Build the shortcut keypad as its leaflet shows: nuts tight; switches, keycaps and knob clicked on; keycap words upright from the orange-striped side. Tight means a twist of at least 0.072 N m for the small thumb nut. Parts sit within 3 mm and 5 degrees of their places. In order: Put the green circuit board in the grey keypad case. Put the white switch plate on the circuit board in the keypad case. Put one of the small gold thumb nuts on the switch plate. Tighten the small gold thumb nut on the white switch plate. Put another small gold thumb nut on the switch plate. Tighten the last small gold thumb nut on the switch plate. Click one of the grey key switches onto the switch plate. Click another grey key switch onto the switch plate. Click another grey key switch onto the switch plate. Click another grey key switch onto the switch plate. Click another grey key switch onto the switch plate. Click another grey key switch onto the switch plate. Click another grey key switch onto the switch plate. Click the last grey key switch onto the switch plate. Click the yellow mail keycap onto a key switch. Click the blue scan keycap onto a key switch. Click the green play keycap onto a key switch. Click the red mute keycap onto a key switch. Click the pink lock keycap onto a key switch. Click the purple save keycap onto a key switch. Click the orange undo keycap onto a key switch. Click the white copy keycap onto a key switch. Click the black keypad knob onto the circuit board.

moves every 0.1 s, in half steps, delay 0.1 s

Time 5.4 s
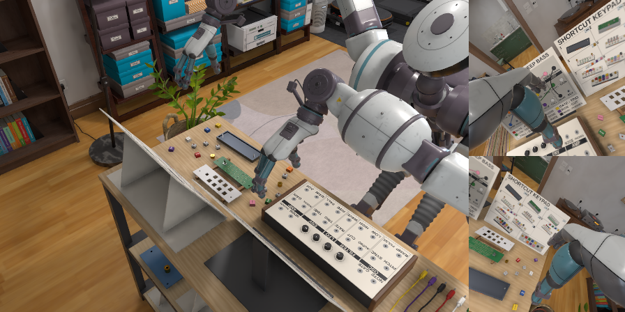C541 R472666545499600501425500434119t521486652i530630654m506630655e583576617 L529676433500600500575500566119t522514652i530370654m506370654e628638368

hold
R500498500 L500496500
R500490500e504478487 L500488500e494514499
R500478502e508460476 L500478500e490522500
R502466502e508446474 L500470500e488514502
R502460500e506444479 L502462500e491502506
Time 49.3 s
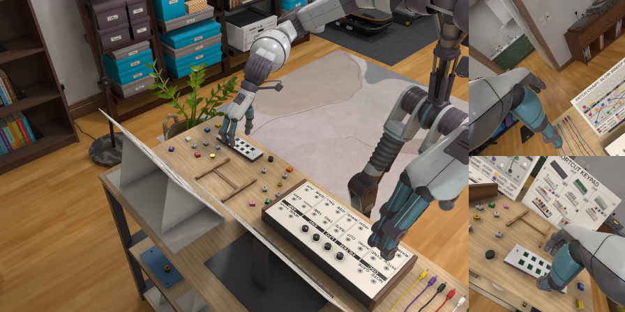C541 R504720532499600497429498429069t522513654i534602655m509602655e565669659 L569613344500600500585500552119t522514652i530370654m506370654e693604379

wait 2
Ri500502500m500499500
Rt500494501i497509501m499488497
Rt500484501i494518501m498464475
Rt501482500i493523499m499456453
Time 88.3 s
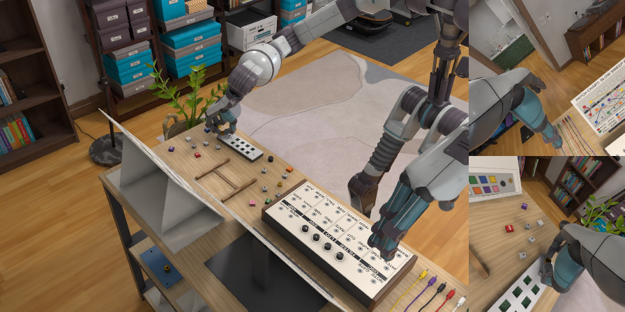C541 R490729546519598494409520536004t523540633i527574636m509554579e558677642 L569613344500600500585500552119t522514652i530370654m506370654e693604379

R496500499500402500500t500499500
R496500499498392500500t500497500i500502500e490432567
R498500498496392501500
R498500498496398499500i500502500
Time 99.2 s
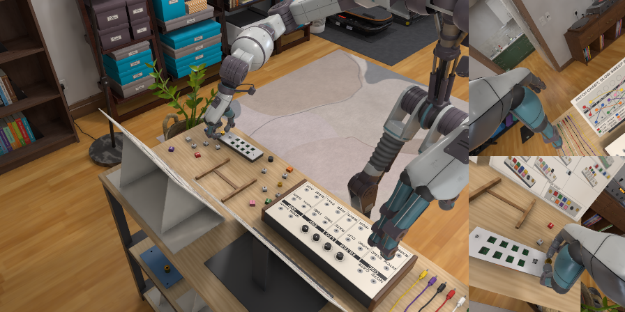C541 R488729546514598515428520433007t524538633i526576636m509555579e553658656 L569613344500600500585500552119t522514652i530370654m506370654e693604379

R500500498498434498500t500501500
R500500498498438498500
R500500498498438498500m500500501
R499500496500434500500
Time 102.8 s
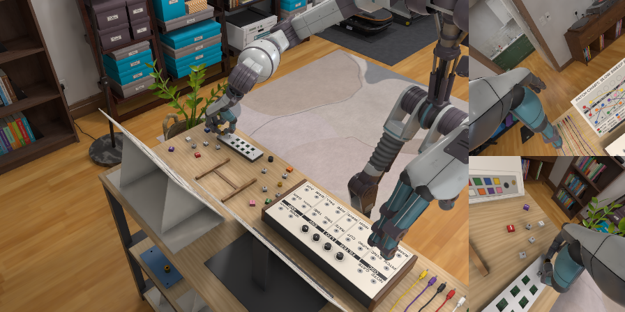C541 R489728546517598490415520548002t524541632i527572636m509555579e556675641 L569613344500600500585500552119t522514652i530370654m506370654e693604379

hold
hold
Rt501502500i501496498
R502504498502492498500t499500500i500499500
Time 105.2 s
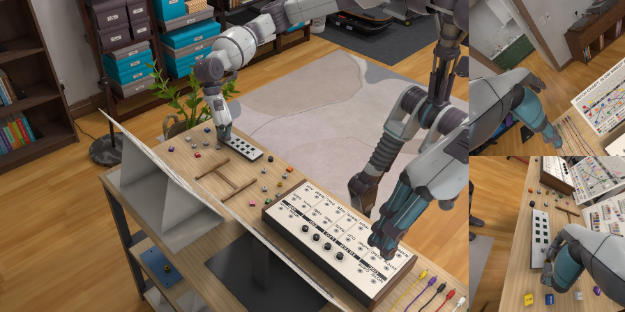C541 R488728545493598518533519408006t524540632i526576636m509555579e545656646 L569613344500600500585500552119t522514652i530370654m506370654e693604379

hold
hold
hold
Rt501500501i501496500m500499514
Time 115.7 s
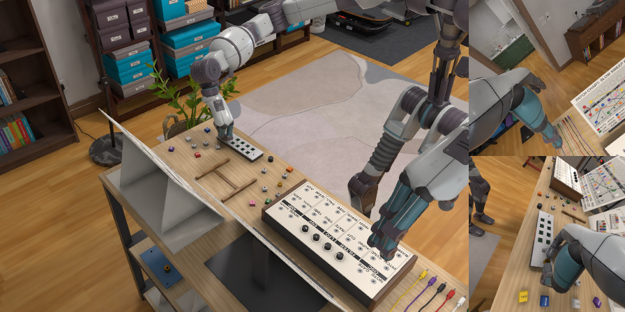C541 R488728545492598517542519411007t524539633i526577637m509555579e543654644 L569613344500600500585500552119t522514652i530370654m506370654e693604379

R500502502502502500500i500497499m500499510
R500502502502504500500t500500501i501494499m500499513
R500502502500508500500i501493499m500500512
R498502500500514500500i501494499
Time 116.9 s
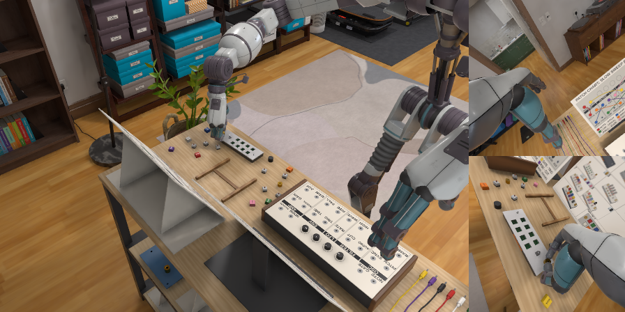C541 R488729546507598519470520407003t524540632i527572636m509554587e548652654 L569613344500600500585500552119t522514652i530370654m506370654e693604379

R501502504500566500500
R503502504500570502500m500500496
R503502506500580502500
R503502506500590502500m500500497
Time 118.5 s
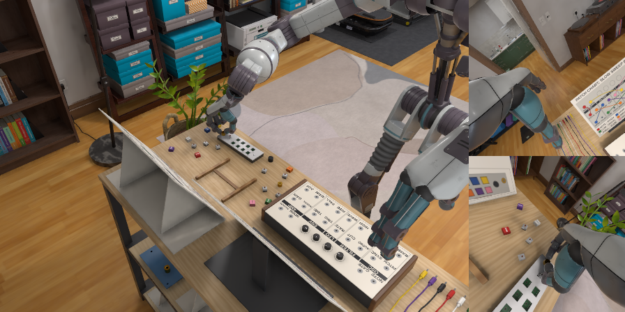C541 R490728547517598490416519550002t521541632i527571636m509556579e553671642 L569613344500600500585500552119t522514652i530370654m506370654e693604379

R499504496502476500500t500499500i500501500
R499504496500452500500
R498504498500420500500t501498501i500501500
R496502499498398502500t501498501i500501500e499438563
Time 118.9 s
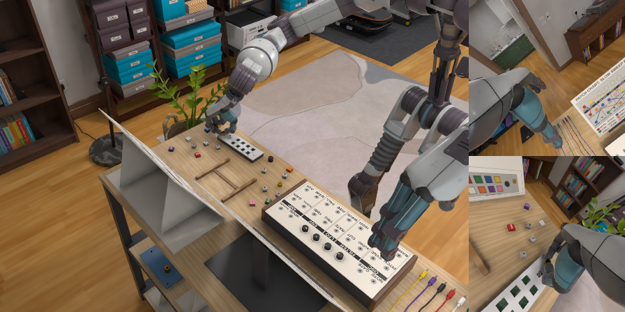C541 R490729546519598495406519530004t521540632i527573636m509556579e553667647 L569613344500600500585500552119t522514652i530370654m506370654e693604379

R496500499496386511500t500497501i500503500
R498500500491386520500t500497500
R500500502486396523500
R500498500483408521500i499500500
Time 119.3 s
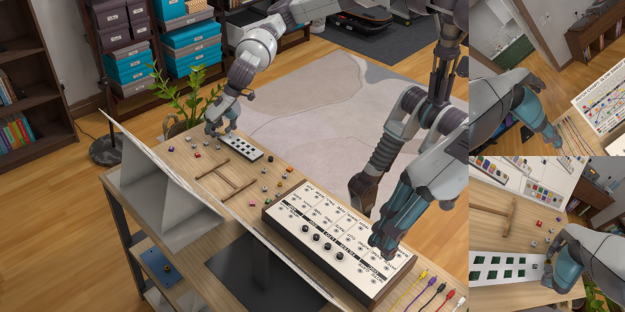C541 R489729546509599506412511455009t522537633i527575636m509556579e554654660 L569613344500600500585500552119t522514652i530370654m506370654e693604379

R498498500486430513500t501501500i500502500m500499505
R498500500491450504500t502503501m500500507
R498498498496472501500i500501500m500500507
Rm500500508
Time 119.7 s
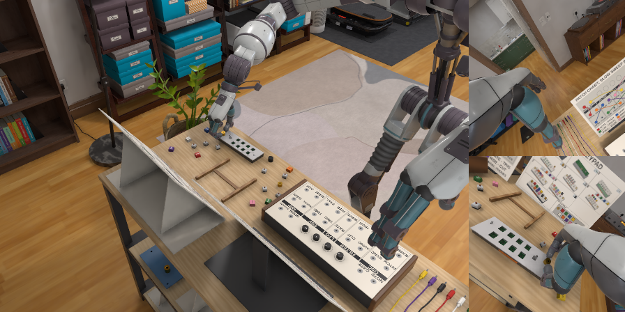C541 R488729546500600502438501422009t522537633i527577636m509555583e554648664 L569613344500600500585500552119t522514652i530370654m506370654e694604379

R500500500m500499506
Rt501501500m500499505
hold
hold
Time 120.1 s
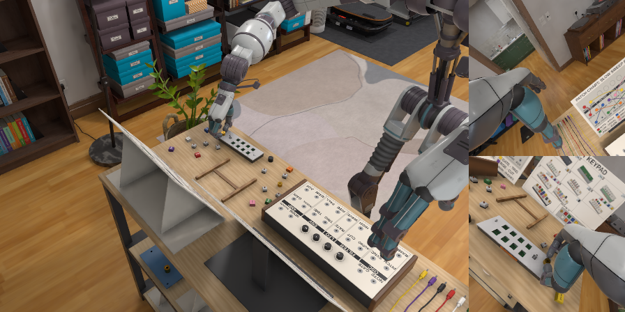C541 R488729546500600501442501419007t524539634i526577636m509554591e554647664 L569613344500600500585500552119t522514652i530370654m506370654e693604379

R500500500500502498500t500504500i500496500m500500501
R502500500t500500499i500495500
R502500500500504500500i500495500
R502500500500506500500
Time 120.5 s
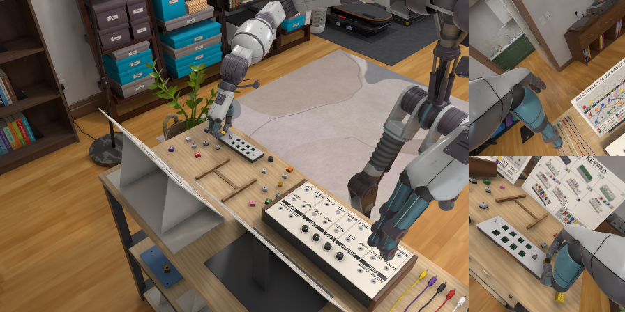C541 R488729546501600501441501419004t524540633i527574636m509554592e554647665 L569613344500600500585500552119t522514652i530370654m506370654e693604379

R502502500500514500500t501506498i501495497m500500499
R502500500500522500500t502512496i502490494m500500496e504504501
R502500502500532500500t502516494i503486492
R502500502500540500500m500500496
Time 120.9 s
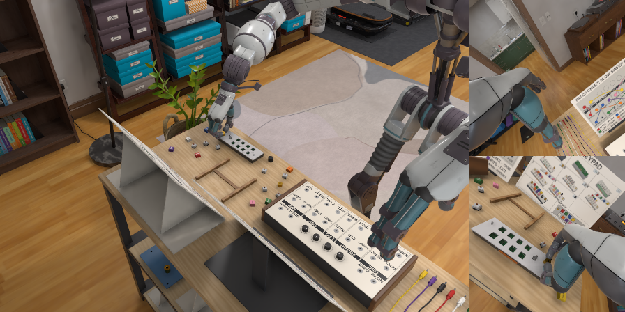C541 R488729546501600501434501425002t524541632i527572635m509554591e555648665 L569613344500600500585500552119t522514652i530370654m506370654e693604379

R502502502500544502500t502514494m500500496
R502502500500544502500m500500496
R502502500500544500500i502486492m500500496
R502502502500544500500m500500496
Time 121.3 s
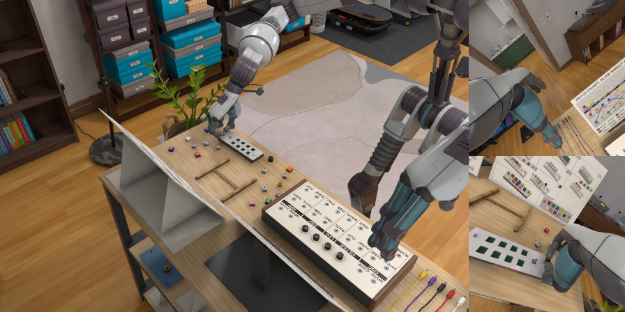C541 R489728546501600500415501447000t522542633i528572635m509554586e557653663 L569613344500600500585500552119t522514652i530370654m506370654e694604379

R502502502502544500500
R502502502502544502500t505514493m500500496e499536474
R502502500502538502500
R500502500502530502500
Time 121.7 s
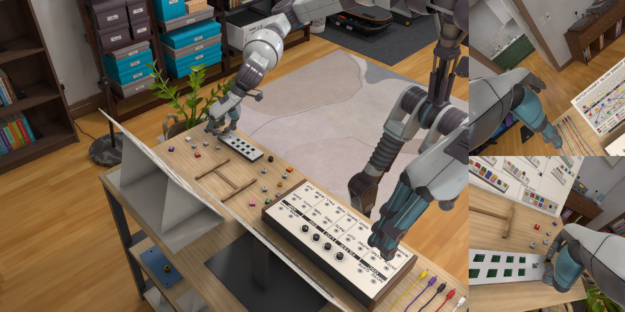C541 R489729546501600500403501475000t521542633i527572635m509554582e558660659 L569613344500600500585500552119t522514652i530370654m506370654e694604379

R500502498502518500500m500502498
hold
hold
hold
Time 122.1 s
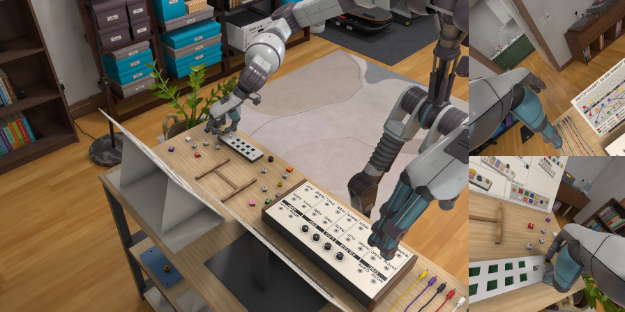C541 R489729546501600501401501489001t521542632i527572635m509556579e558664656 L569613344500600500585500552119t522514652i530370654m506370654e693604379

Rt503507497i501493497
Rt499500500i500499500
Rt500499500i500501500
hold
R500500500t501499500i500501500
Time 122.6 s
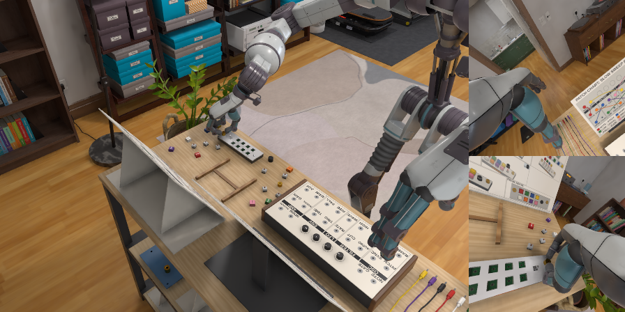C541 R489729546501600501401501489003t519541633i527573635m509556578e558664656 L569613344500600500585500552119t522514652i530370654m506370654e693604379

Rt501499500i500501500
Rt501496500i499504499
Rt501496500i499504499
Rt501496500
Rt502500500i500502500m500499506
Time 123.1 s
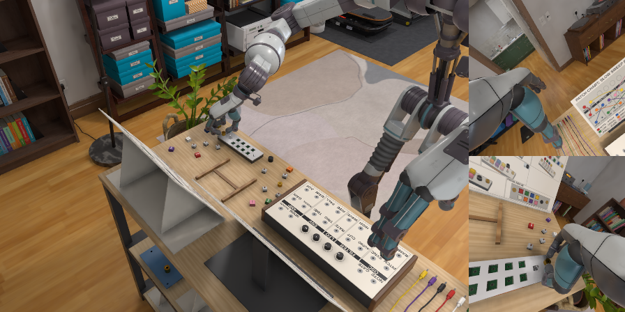C541 R489729546501600501401501489009t521537632i526577635m509556578e558664656 L569613344500600500585500552119t522514652i530370654m506370654e693604379

R500498500t502501501i500501501m500497509
R500496500t502502501m500499510
R500488500m500500508
R500478500m500501506
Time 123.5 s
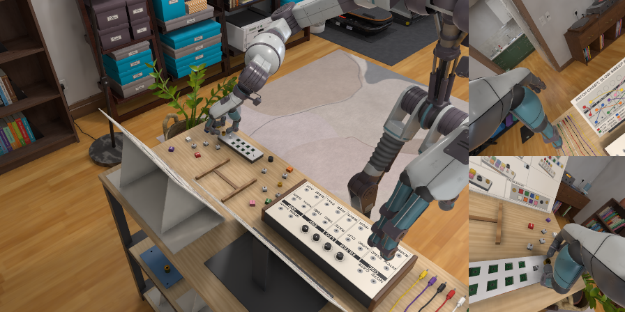C541 R489728546501600501401501489008t523538633i526578635m509554586e557664656 L569613344500600500585500552119t522514652i530370654m506370654e693604379

R500478500t501500500
hold
hold
hold
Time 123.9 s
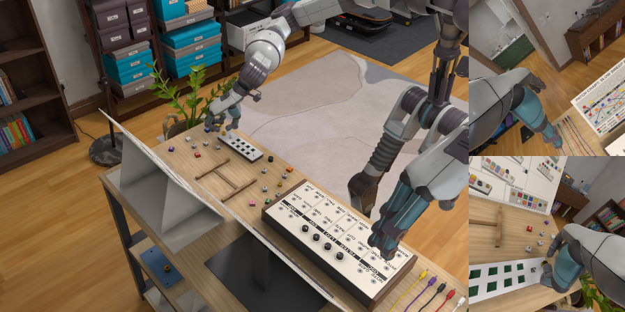C541 R489725546501600501401501489008t524538633i526578636m509555592e557663657 L569613344500600500585500552119t522514652i530370654m506370654e693604379

R500500500
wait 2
R511490484
R522480466500494500500
R538468442500468500500
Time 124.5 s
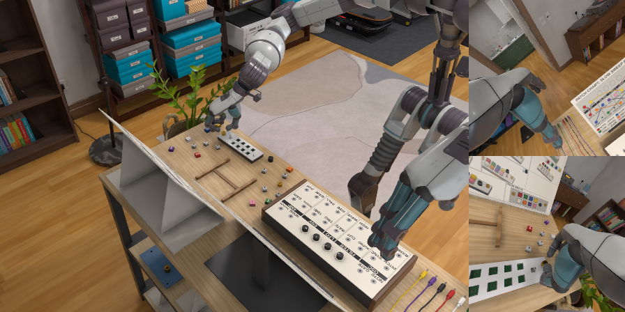C541 R490724545501600501401501489008t524538633i526578636m509555592e557663656 L569613344500600500585500552119t522514652i530370654m506370654e693604379

R548466428500438500500e482476499
R550468426500422500500e479464506
R545476433498416498500
R540482440498414498500
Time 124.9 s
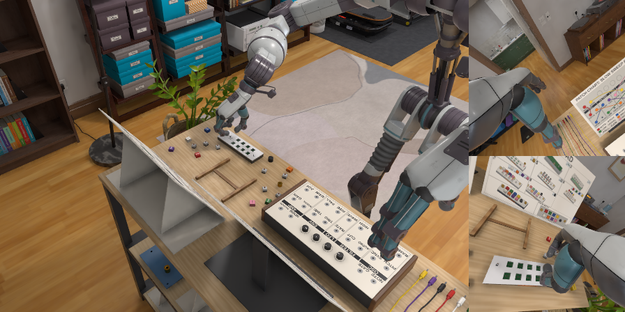C541 R500718530500600502414501449008t524538633i526578636m509555592e552659654 L569613344500600500585500552119t522514652i530370654m506370654e693604379

R537488445498414498500
R537492445498416498500
R535494445497416496500
R535496445497416496500
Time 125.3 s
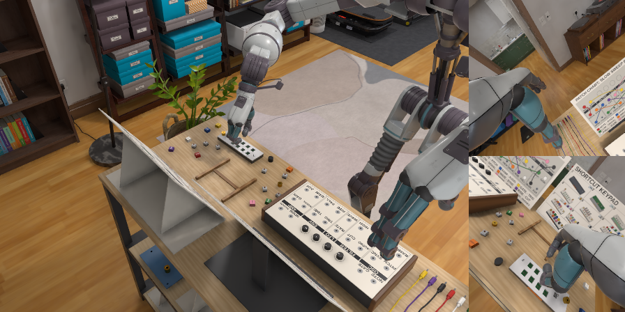C541 R508715519499600502458502409008t524538633i526578636m509555592e547654650 L569613344500600500585500552119t522514652i530370654m506370654e693604379

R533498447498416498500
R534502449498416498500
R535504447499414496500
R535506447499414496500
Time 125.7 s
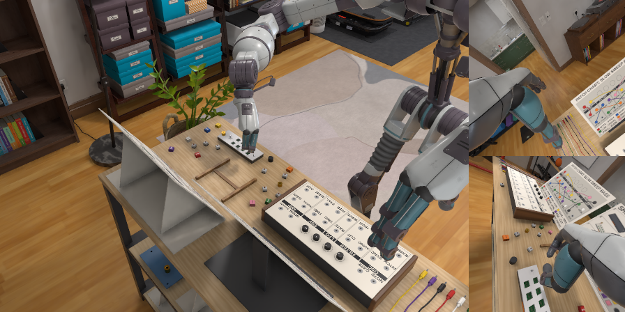C541 R514715510499600501508501400008t524538633i526578636m509555592e542655642 L569613344500600500585500552119t522514652i530370654m506370654e693604379

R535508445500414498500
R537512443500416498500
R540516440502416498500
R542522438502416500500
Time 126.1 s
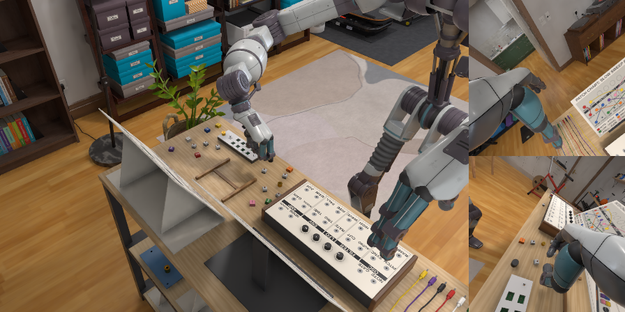C541 R522717497500600500568500427008t524538633i526578636m509555592e535661615 L569613344500600500585500552119t522514652i530370654m506370654e693604379

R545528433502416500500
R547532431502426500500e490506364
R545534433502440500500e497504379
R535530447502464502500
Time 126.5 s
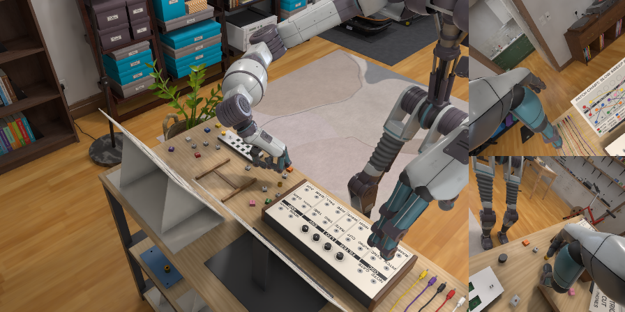C541 R531723484501600500596499473008t524538633i526578636m509555592e533663589 L569613344500600500585500552119t522514652i530370654m506370654e693604379

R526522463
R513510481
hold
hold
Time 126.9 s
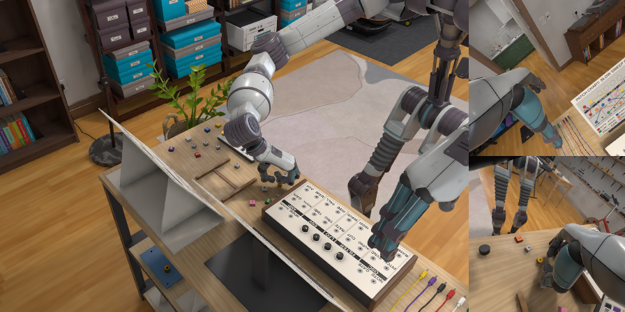C541 R535727477500600501599500484008t524538633i526578636m509555592e533664582 L569613344500600500585500552119t522514652i530370654m506370654e693604379

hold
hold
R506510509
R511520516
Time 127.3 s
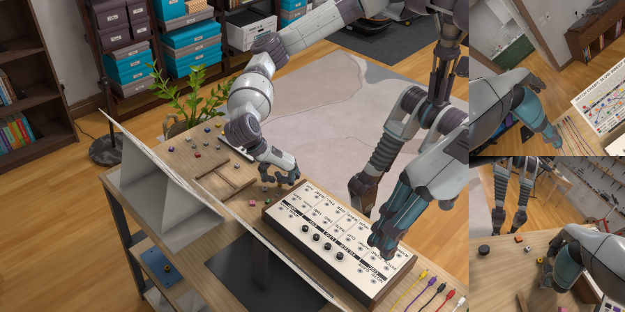C541 R535727477500600501599500484008t524538633i526578636m509555592e533664583 L569613344500600500585500552119t522514652i530370654m506370654e693604379

R511528518
R506528511
R503524506
R502520502
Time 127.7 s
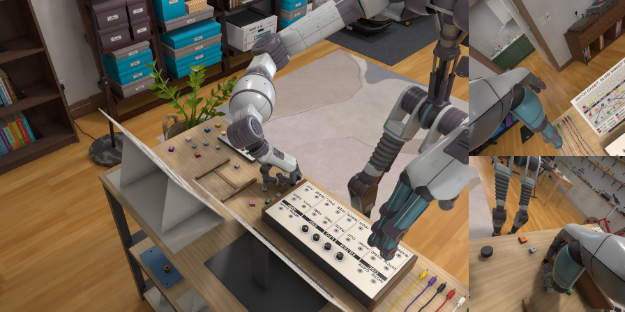C541 R537732480500600501599500484008t524538633i526578636m509555592e535667585 L569613344500600500585500552119t522514652i530370654m506370654e693604379

hold
hold
hold
Rt500501500i500498500
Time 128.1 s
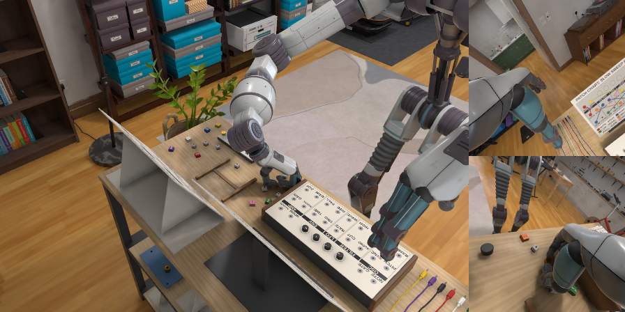C541 R537734481500600501599500484008t524538633i526578636m509555592e535668585 L569613344500600500585500552119t522514652i530370654m506370654e693604379

Rt500505500i500495500
hold
Ri500495500
Rt500499499i500499499
Rt501501498i501497498m500500499
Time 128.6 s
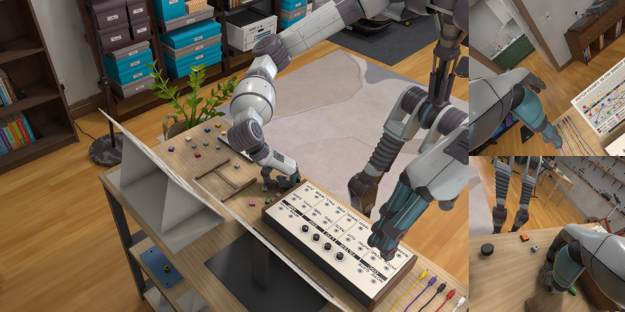C541 R537734481500600501599500484003t524541634i526574636m509555592e535668585 L569613344500600500585500552119t522514652i530370654m506370654e693604379

Rt501504498i501496497m500499496
Rt501505498i501495498
Ri501495498m500500496
R500492500t500505498m500500496
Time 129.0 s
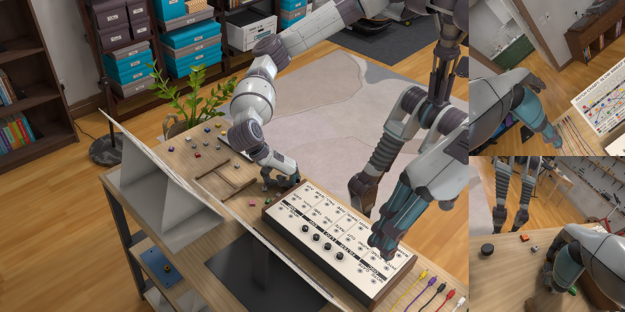C541 R537734481500600501599500484002t524541633i527573635m509554589e535668585 L569613344500600500585500552119t522514652i530370654m506370654e693604379

R498482500m500500496
R497474505m500500496
R495472509m500500496
R497482507
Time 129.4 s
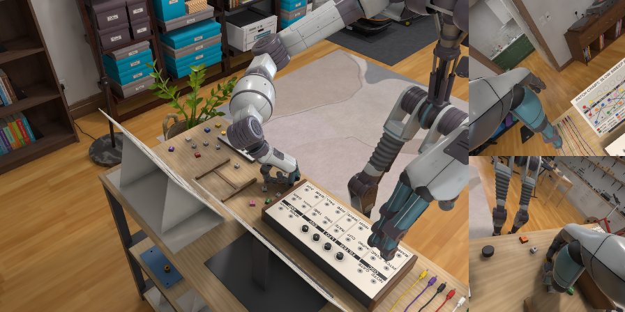C541 R537731481500600501599500484002t524542632i527573635m509554584e534666587 L569613344500600500585500552119t522514652i530370654m506370654e693604379

R498492502m500500496
R500500500
hold
R498496502m500501498
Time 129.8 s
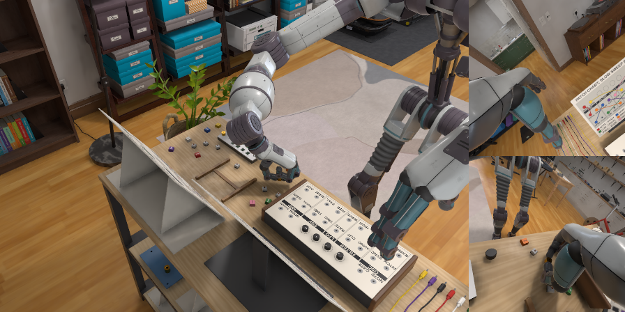C541 R537729482500600501599500484002t524542632i527573635m509554580e534666587 L569613344500600500585500552119t522514652i530370654m506370654e693604379

R491486516500496498500
R480472534500488500500
R461462564500466500500e478462524
R447458591500440500500e472450525
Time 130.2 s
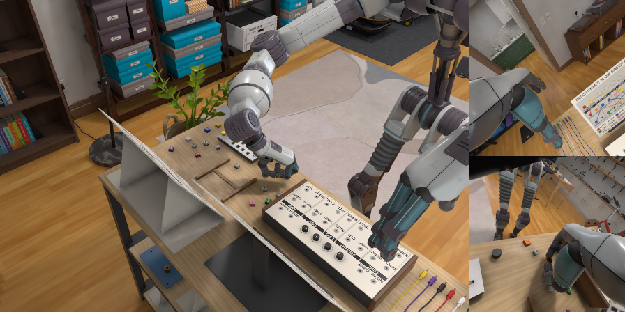C541 R535726485501600500599500487002t524542632i527573635m509555578e533664589 L569613344500600500585500552119t522514652i530370654m506370654e693604379

R435474605500426500500e470442526
R437494605502426500500e464424525
R445514589504446499500e468426524
R459522566504468499500e483456521
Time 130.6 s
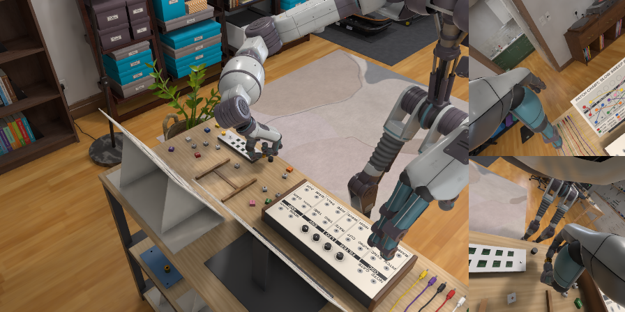C541 R522721507500600499593500537002t524542632i527573635m509555578e525648597 L569613344500600500585500552119t522514652i530370654m506370654e693604379

R478528538
R491524518
R497514505
hold
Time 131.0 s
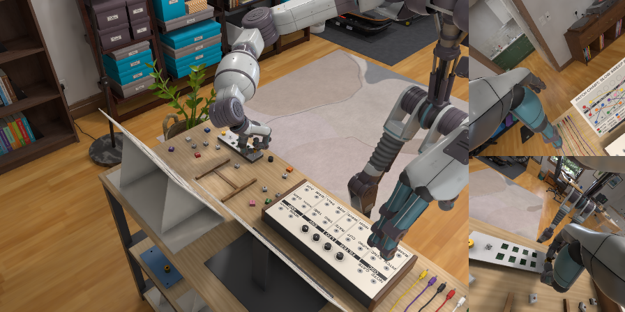C541 R518726514501600500589499545002t524542632i527573635m509555578e525648599 L569613344500600500585500552119t522514652i530370654m506370654e693604379

hold
hold
hold
R500506500
R500512498
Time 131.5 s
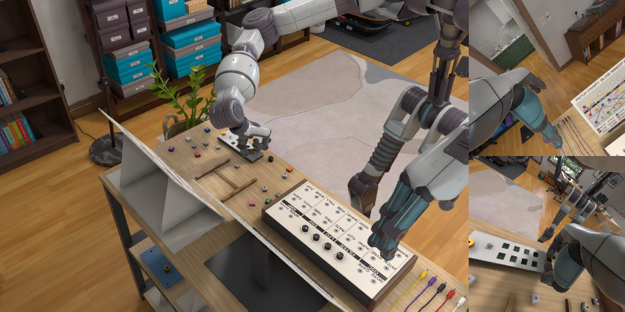C541 R518726514501600500589499545002t524542632i527573635m509555578e525648599 L569613344500600500585500552119t522514652i530370654m506370654e693604379

R500514498
R500512500
hold
hold
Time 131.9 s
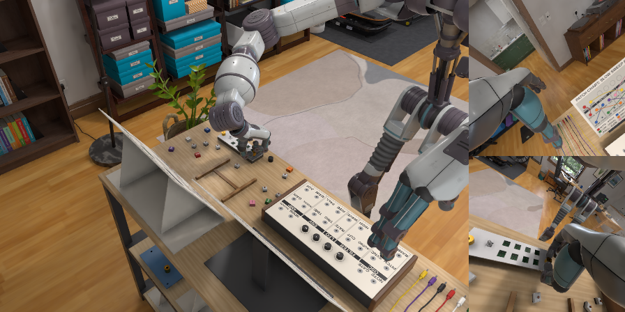C541 R518729514501600501589499545003t524542633i527573635m509555578e526649598 L569613344500600500585500552119t522514652i530370654m506370654e693604379

hold
R500498500500518502500t502505498i501495498
R500498498500538502500
R498498500498568500500t502506498e509506549
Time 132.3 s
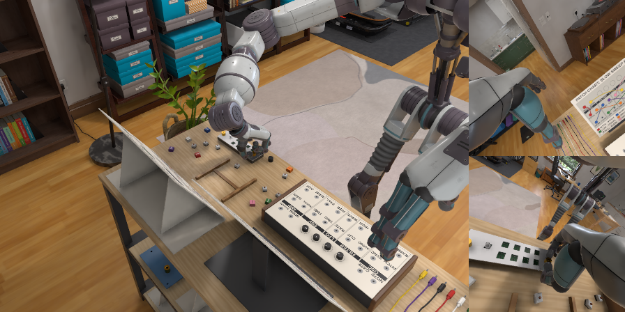C541 R518729514500600501593499538003t524542633i527573635m509555578e526649599 L569613344500600500585500552119t522514652i530370654m506370654e693604379

R498498500498590500500
R496496501498602500500i500495498
R496500503498604498500e524506601
R496498503496606499500
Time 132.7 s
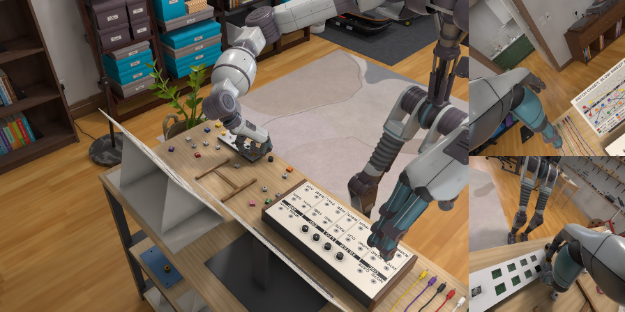C541 R517729514500600502597501477003t525541633i527573635m509555578e529651611 L569613344500600500585500552119t522514652i530370654m506370654e694604379

R498498502496606501500
R499498504496604501500e533488606
R499498504496600501500
R501498504496592501500
